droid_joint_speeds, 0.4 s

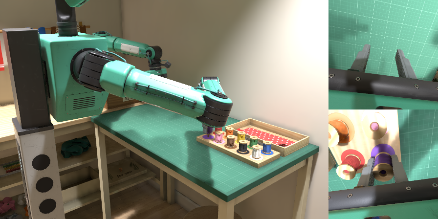R joints 67 43 -77 101 -107 90 -41, 580 -213 861, 0 0 -100, -99 -12 0, 31. L joints 94 45 -98 112 -88 75 -16, 536 157 960, 2 -15 -99, -99 -12 0, 50. Torso joints 634. Base. Camera -277 -1254 1395, 49 81 -31, 85 -52 -2

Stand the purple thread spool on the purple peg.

[-0.03, 0.00, -0.01, -0.02, -0.03, -0.03, -0.01, 0.80, 0.00, 0.00, 0.00, 0.00, 0.00, 0.00, 0.00, 0.55, 0.000, 0.000, 0.000, 0.000]
